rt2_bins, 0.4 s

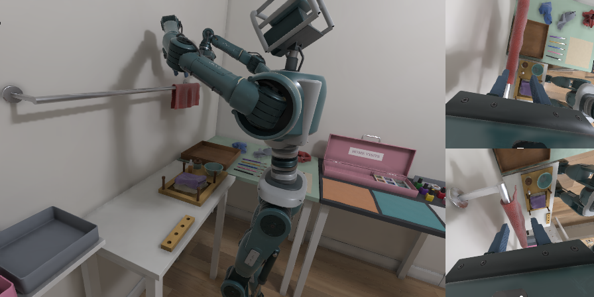R 533 -300 525, 1 35 -94, -100 -1 -1, 46. L 528 -111 526, 1 -45 -89, -100 0 -1, 44. Base. Camera -58 816 586, 32 -88 -36, -92 -38 10

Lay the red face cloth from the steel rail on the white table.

0 141 128 120 129 131 128 148 141 127 120 128 131 129 152 128 128 128
